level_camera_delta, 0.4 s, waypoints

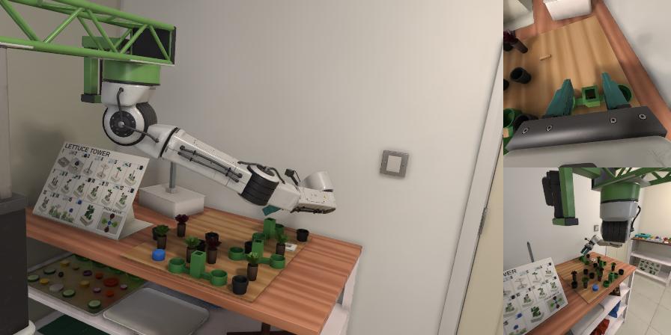R 115 454 1383, -65 62 44, 56 0 83, 50. Base. Camera 570, 2 21 98, 100 -10 0

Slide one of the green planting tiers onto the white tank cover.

R500541500500499500500 B500500500
